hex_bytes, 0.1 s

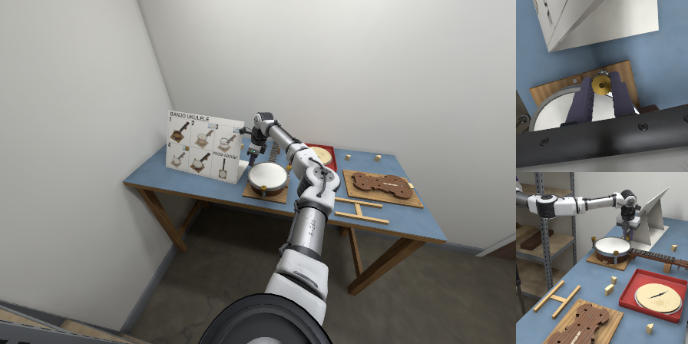R -30 516 665, -24 97 7, 29 1 96, 22. Base. Camera 608, 0 66 75, 100 0 0

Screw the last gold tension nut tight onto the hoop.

7F27F97FD7537FDA9EFEF800800800
